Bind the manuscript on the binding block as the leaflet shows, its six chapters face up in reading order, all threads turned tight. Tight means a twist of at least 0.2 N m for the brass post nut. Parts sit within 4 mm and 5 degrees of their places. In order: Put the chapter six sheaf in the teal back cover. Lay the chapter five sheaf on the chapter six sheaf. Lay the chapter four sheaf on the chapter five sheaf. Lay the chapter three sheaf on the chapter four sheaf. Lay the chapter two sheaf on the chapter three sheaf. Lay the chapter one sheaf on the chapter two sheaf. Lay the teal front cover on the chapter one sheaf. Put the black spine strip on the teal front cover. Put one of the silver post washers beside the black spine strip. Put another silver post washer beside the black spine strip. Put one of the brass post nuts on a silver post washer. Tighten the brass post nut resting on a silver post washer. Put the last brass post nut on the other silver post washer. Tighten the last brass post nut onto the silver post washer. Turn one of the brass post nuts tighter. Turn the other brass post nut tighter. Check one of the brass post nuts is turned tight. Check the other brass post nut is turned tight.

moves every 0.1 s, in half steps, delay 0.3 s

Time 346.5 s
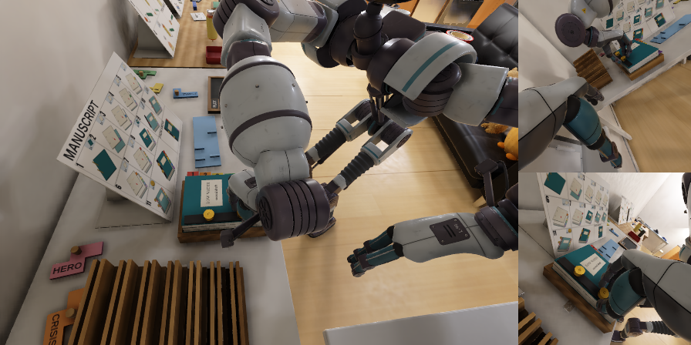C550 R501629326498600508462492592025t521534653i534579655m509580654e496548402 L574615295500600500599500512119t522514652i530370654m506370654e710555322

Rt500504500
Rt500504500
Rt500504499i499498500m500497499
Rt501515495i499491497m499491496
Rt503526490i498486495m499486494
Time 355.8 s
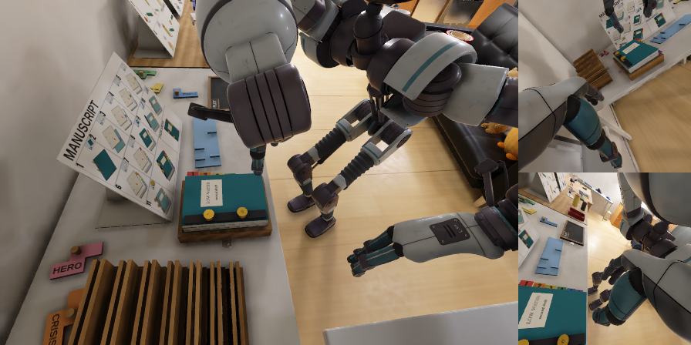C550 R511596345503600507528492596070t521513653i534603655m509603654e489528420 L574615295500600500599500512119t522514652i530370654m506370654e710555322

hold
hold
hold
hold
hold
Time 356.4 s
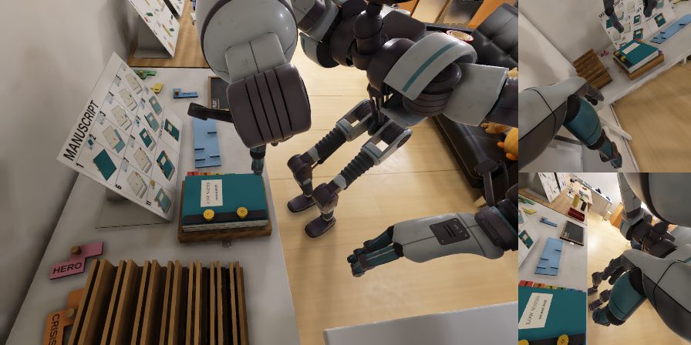C550 R511596345503600508528492596070t521513653i534603655m509603654e489528420 L574615295500600500599500512119t522514652i530370654m506370654e710555322

done
